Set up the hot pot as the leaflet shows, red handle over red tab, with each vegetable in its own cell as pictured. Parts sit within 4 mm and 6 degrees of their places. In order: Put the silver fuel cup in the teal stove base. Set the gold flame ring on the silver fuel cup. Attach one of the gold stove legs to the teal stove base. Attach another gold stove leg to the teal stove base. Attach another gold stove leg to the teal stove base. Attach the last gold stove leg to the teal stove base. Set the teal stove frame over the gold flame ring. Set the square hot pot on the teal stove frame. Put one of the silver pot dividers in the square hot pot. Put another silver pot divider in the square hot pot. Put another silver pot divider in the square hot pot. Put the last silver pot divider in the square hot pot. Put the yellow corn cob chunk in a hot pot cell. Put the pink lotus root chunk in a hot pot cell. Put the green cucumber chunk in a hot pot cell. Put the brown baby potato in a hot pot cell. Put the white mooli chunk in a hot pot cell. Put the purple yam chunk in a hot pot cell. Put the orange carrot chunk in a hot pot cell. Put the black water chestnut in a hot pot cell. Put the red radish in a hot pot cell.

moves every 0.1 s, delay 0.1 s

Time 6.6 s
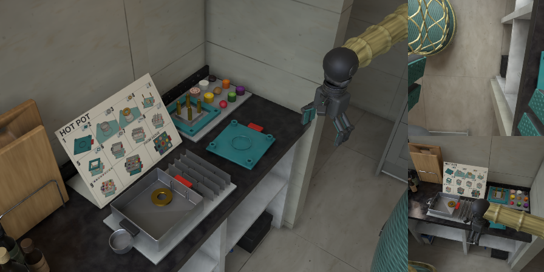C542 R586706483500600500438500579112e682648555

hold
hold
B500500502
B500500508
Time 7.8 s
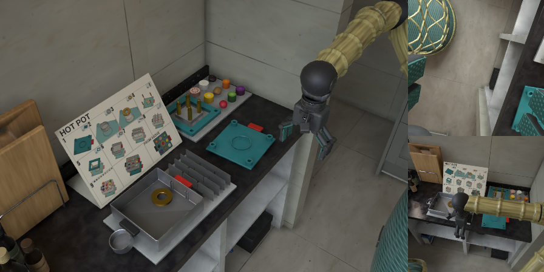C542 R565705462500600500421500561112e635647555

B500500576
B500500577
B500500577
B500500575
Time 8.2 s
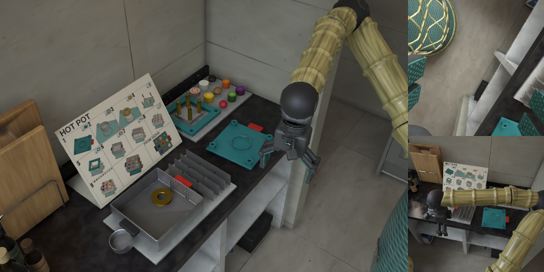C542 R552705441500600500410500544112e606647548

B500500572
B500500566
B500500559
B500500552
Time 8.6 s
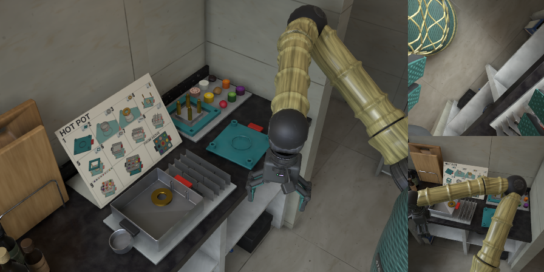C542 R543705416500600500403500523112e572647533

B500500542
B500500532
R501500501 B500500522
B500500512
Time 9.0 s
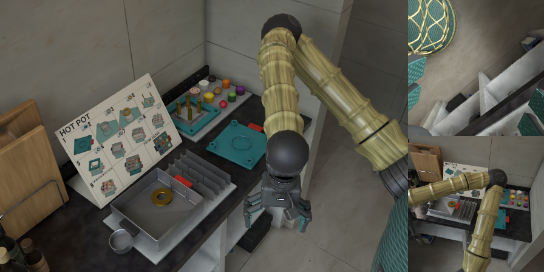C542 R540705400500600500400500510112e553647520

R500499501 B503500503
R500499501 B510500499
B520500499
B530500499
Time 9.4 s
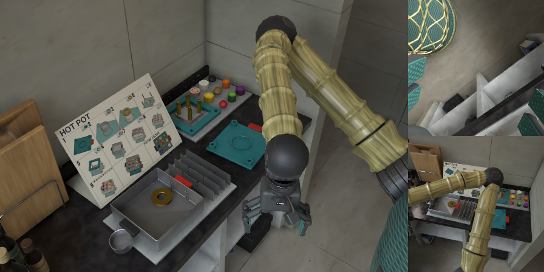C542 R538705398500600500400500508112e549647518

B539500499
B547500499
B554500500
B559500500
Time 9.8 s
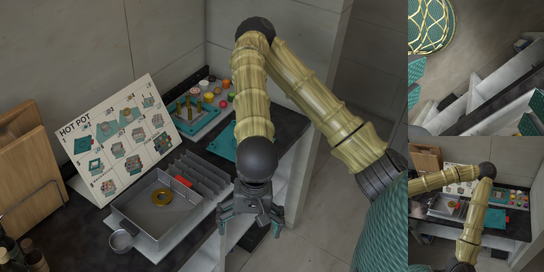C542 R521705397500600500400500508112e532648516

B563500500
B567500500
B567500499
B566500499
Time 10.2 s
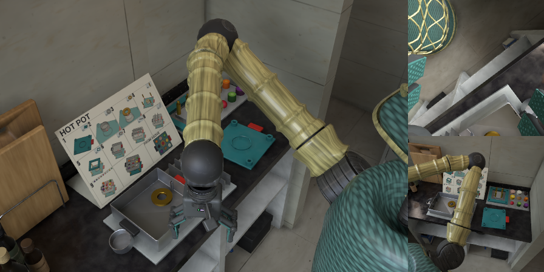C542 R494705394500600500400500508112e505648514

B564500500
B560500500
B555500500
B547500500
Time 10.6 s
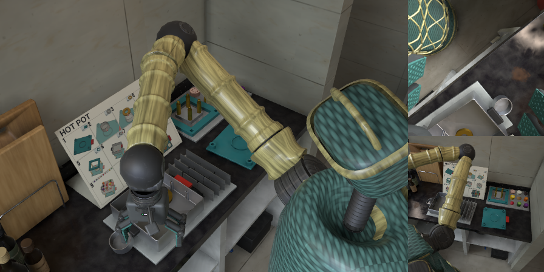C542 R462705391500600500400500508112e471648510

B540500500
B531500500
B521500500
B510500500
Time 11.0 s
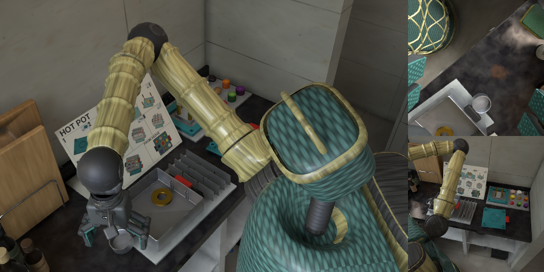C542 R447706389500600500400500508112e459648509

B503500497
B500500490
B499500481
B499500471
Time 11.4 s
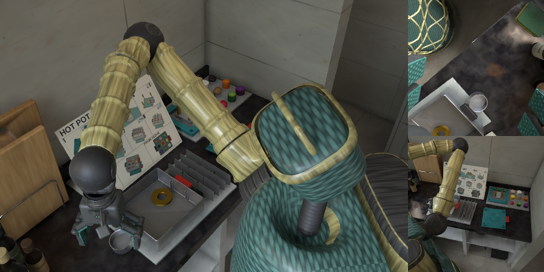C542 R445705391500600500400500509112e458648510

R501500501 B499500462
B500500454
B500500446
B500500438
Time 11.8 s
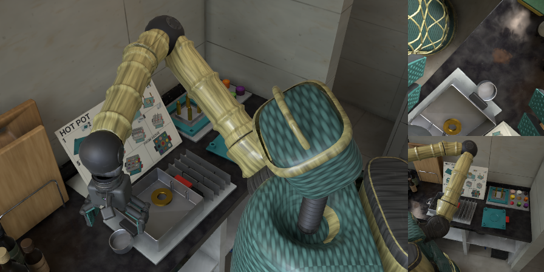C542 R448705404500600500402500520112e474648522

R501499500 B500500432
B500500429
B500500425
R500500500 B500500422
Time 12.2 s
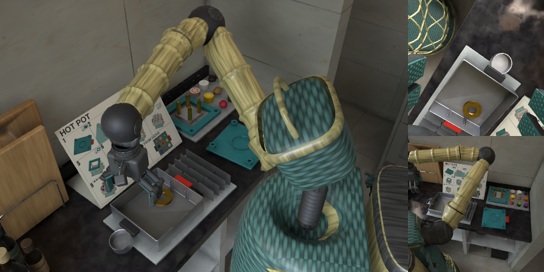C542 R455705428500600500408500540112e505648537

B500500421
B500500421
B500500423
B500500425
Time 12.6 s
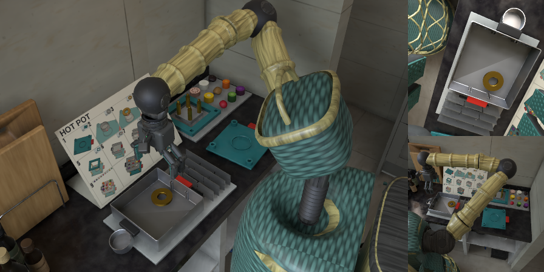C542 R470705453500600500420500561112e545648547

B500500429
B500500433
B500500439
B500500447
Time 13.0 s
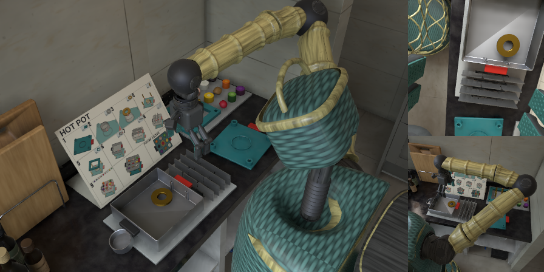C542 R489705471500600500436500577112e583648547

R499500499 B500500455
B500500463
B500500471
R499500499 B500500481
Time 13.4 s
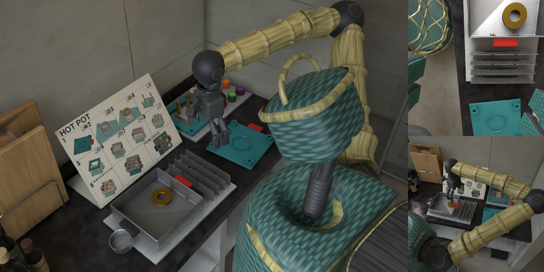C542 R503705481500600500447500585112e606648542

B500500491
R498500499
hold
hold
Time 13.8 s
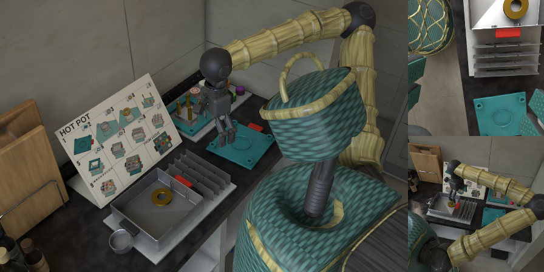C542 R506706483500600500451500587112e612648541

hold
R493505495500499500500
R485510490501498499496
R475516484501497498500
